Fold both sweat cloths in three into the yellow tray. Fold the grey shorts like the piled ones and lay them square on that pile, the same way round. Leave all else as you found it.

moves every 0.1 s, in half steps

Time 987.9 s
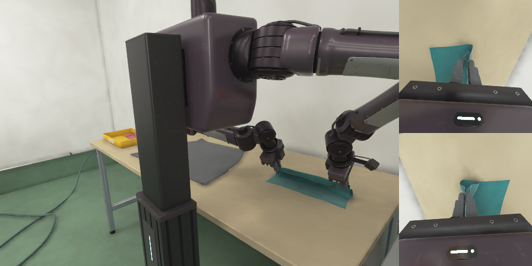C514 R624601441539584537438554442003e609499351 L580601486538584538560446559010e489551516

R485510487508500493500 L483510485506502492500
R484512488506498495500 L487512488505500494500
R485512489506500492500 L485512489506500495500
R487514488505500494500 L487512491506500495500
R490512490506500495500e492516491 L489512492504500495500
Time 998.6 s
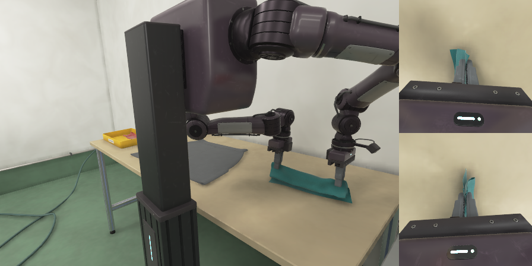C514 R618598440498600498424497435004e615493377 L579598484493600504574502568003e497550487

R497460500e501462506 L497460500e504460498
R497462500e499462504 L497462500e505460496
R497462500e499462504 L497462500e504460495
R497460500e499462504 L498460499e504460495
R497458500e499462504 L497458500e504460498
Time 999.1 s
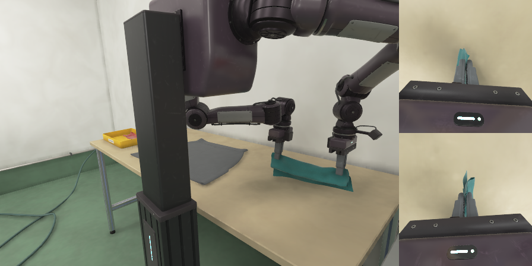C514 R618587440497600498424497435004e615482377 L579587484493600504574503568003e496539487

R498460499e499462504 L497460500e504460498
R498464499e501464506 L497464500e504460495
R497474500e498470509 L497476500e503462490
L497490500e504480491
Le504496495
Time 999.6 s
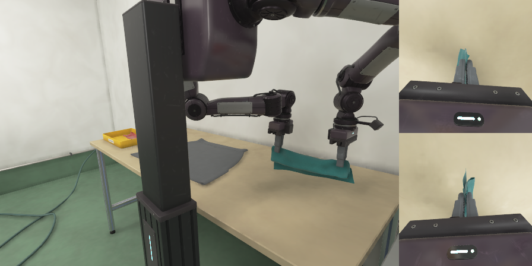C514 R618581440497600498424497435004e615474377 L579581484493600504574503568003e496530486

hold
hold
hold
hold
hold
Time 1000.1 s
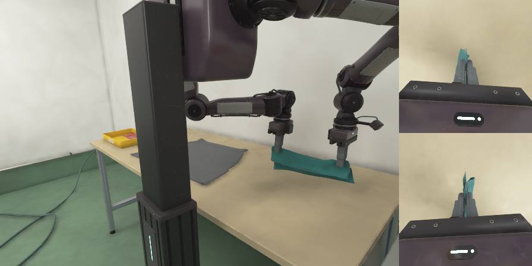C514 R618581440497600498424497435004e615474377 L579581484493600504574503568003e496530486

hold
hold
hold
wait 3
B500502500
B499505500
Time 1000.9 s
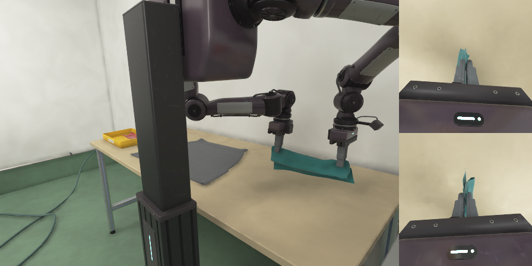C514 R618581440497600498424497435004e615474378 L579581484493600504574503568003e496530486

B497510500
B496514501
B495518501
B495522501
B494526501
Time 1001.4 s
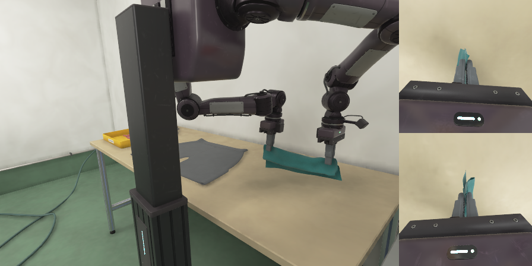C514 R610581447498600498425497434004e608474384 L570581491493600504573503568003e489530492

B492530501
B491533501
B491537502
B490541502
L496498502 B489544502
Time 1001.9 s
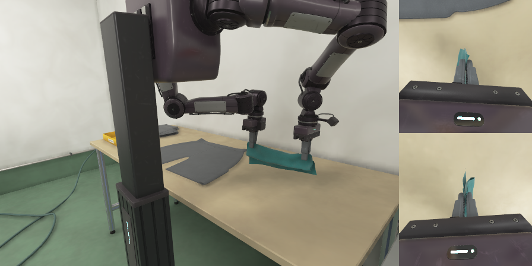C514 R594581461497600498425497434004e594474397 L554581505493600504573503568003e474530505

B488547502
B487550502
B486553502
B486556502
B485559502
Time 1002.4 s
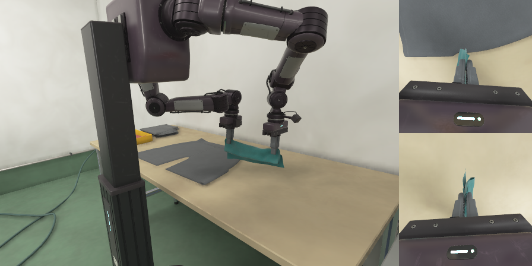C514 R571581481497600498426497433004e571474417 L531580525493600504573503569003e451530524

B484561503
B484563503
B484565503
B483567502
B482568503
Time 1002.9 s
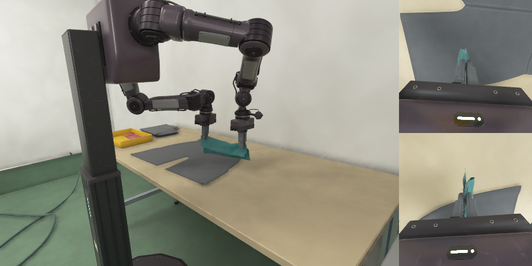C514 R545581504497600498426497433004e544474441 L505581547493600504572503569003e422530547

B482569503
B482570503
B482571503
B482572503
B482572503
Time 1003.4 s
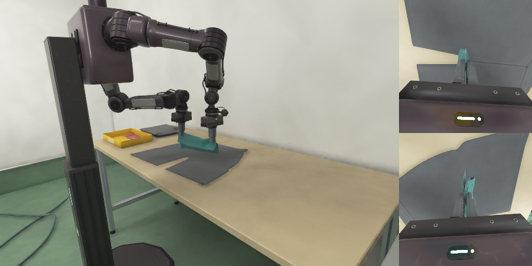C514 R510581533498600498427497432004e513474468 L469581576493600504571503570003e390530572

B482573503
B482572503
B482572503
B482571503
B482570502
